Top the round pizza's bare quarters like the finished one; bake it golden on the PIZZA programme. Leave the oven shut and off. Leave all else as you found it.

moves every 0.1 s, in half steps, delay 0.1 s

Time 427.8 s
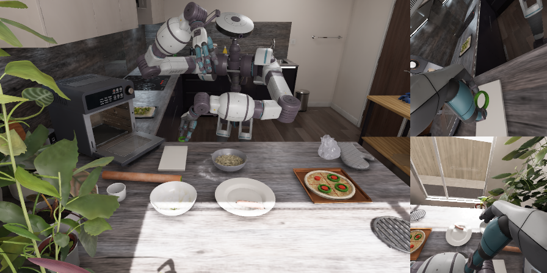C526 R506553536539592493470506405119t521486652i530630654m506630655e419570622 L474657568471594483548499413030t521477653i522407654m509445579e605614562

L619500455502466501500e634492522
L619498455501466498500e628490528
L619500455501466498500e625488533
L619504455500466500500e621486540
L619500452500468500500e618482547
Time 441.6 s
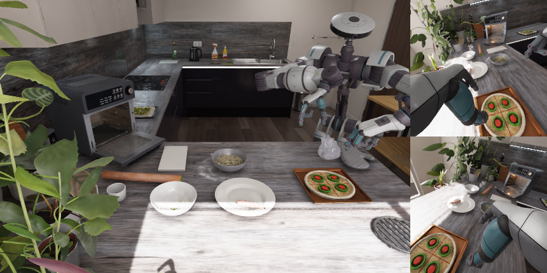C526 R632623539503594466400500491064t522500653i522615655m509555593e600599654 L653623473497594534600500509040t521484653i521400655m509446592e770592519

B488524490
B489523490
B490521491
B491519492
B491517493
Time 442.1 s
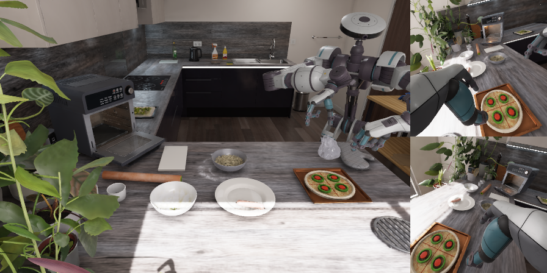C526 R639623538502594465400500494064t522500653i522615655m509555593e609599654 L658622472498594534600500505040t521484653i521400655m509446592e776592514

B492516494
B493514494
B494512495
B495510496
B496508496
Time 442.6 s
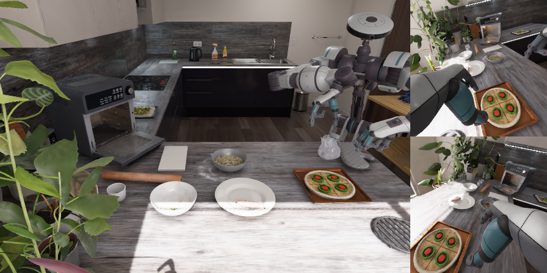C526 R644623537501594465400500497064t522500653i522615655m509555593e618599654 L662623470499594534600500503040t521484653i521400655m509446592e781592510

B497506497
B498505498
hold
hold
hold
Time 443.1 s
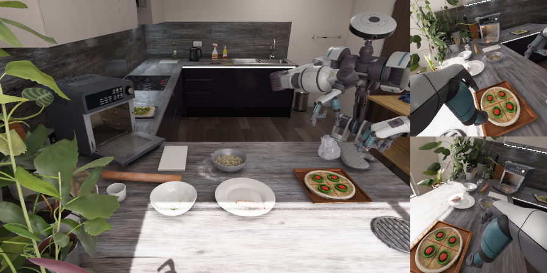C526 R646623537500594465400500498064t522500653i522615655m509555593e620599654 L663623470500594534600500502040t521484653i521400655m509446592e782592509

hold
R501524498504500500500t500497500i500503500 L494524490498500499500t500503500i500497500
R504552497511500501500t500494500i500506500 L492550477496500500500t500506500i500494500
R506580494516500500500e512524486 L486578467494500499500t500509500i500491500
R504588493518500501500t500497500e514524483 L483586459493498501500t500511500i500490500
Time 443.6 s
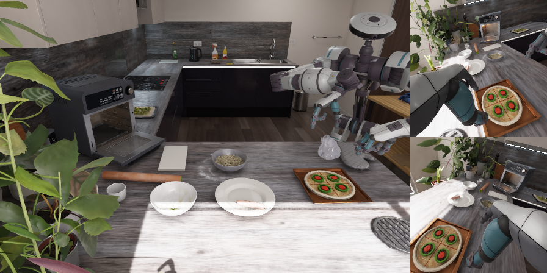C526 R646630537500595470400500498071t522496653i522620655m509555593e621602652 L661630467500595532600499502046t521488653i521396655m509446592e778595510

R503592495520500501500e517528482 L482590461493498501500t500511500i500489500
R505594496518498501500e518528480 L484592462491498500500t500511500i500489500
R505586496516498500500e511502483 L486584467491500500500t500509500i500492500
R504584497512500499500e508498486 L489586474493500501500
R503580499507500499500e509514491 L492584482495500502500
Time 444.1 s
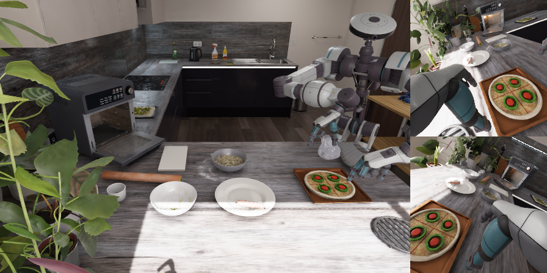C526 R647655536500599486400500497073t522494653i522621655m509555593e625606647 L657653457500596527600500503071t521504653i521379655m509446592e768603512

R503578499504500500500e511530497 L494582486496500500500
R498564499e510528499 L496568491
R500552500 L498556499
R501530503500500500500 L501534503
R502510501
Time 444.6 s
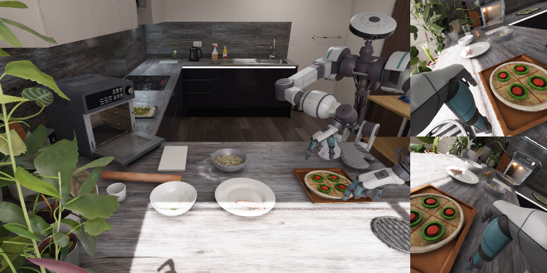C526 R647671536500599489400500497073t522494653i522621655m509555593e627612647 L656671455500597525600500503072t521506653i521379655m509446592e764609515

hold
hold
hold
hold
hold
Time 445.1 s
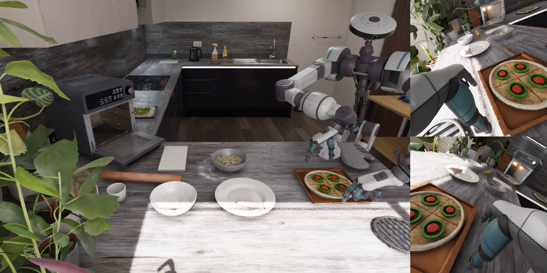C526 R647672536500599489400500497073t522494653i522621655m509555593e627613647 L656672455499597524600500503072t521506653i521379655m509446592e764610515

R502498501 L501498498
hold
hold
hold
R492522494501498498500 L498522508
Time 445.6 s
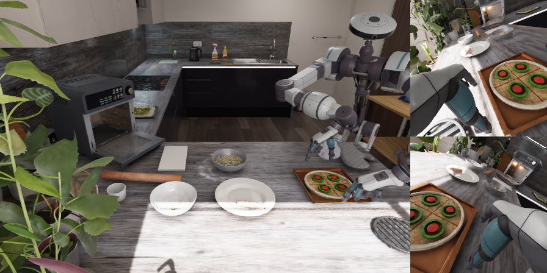C526 R648672537500599489400500497073t522494653i522621655m509555593e627613647 L656672455499597524600500503072t521506653i521379655m509446592e764609515

R487542486 L497540514499502497500
R491546486 L498546512
R497530489 L498532508500502500500
R501522494e504504497 L502522505
R501518498 L502516505
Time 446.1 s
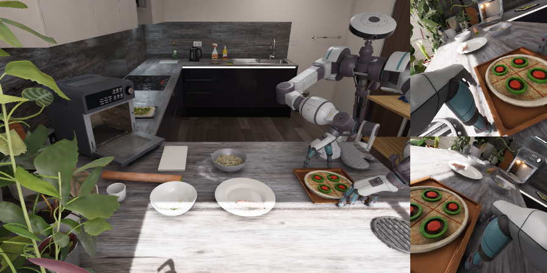C526 R646682534501599490400501496073t522494653i522621655m509555593e629617646 L656681457501597524600499501072t521506653i521379655m509446592e763614516

L499506502
hold
hold
hold
R501498498 L495496502
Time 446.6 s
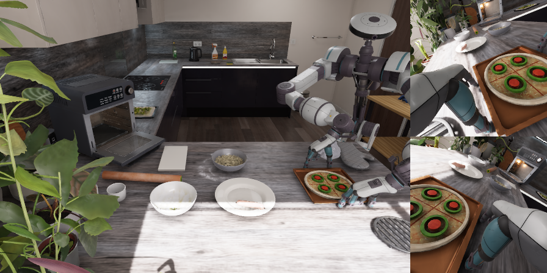C526 R646682534501599490400501496073t522494653i522621655m509555593e629617646 L656682458501597524600499501072t521506653i521379655m509446592e763614516

R500494496 L491492504
R497494494500496500500 L491494504500498500500
R491498495500494500500 L497498505500494500500
R487500500500490500500 L506500506500490500500
R484500500500486500500 L515500506500486500500e551498486
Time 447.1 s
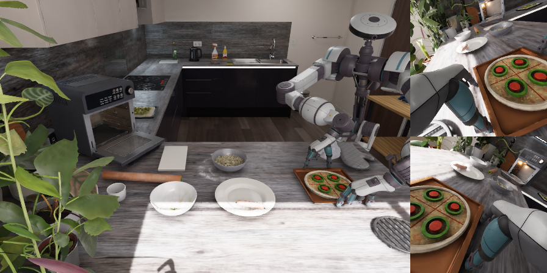C526 R644681533501599490400500492073t522494653i522621655m509555593e629616647 L655681459500597524600499505072t521505653i521379655m509446592e766615516

R480498499498484499500 L522500505500484500500
R478500499498484499500 L525500509502482501500
R476498498498484499500 L524500511502482501500t502500500
R477498497498482499500 L523502512500482500500t503500500
R477498497498482499500e484486521 L521500511501482503500
